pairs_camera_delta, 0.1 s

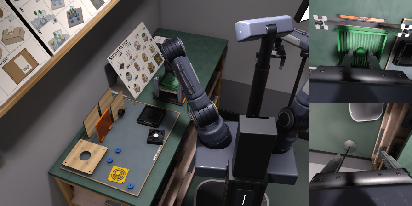R 580 -184 1668, 7 71 70, -99 -6 15, 110. L 105 -150 1894, 7 72 69, -39 66 -64, 40. Base. Camera 1345, -7 -71 -70

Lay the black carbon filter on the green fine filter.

R: position x=+0 y=+0 z=+0 rotation rx=+0.1 ry=+0.0 rz=+0.0 | L: position x=-12 y=-8 z=-29 rotation rx=+0.2 ry=+0.0 rz=+0.0 | base forward=+0 left=+0 turn_left=+0.0
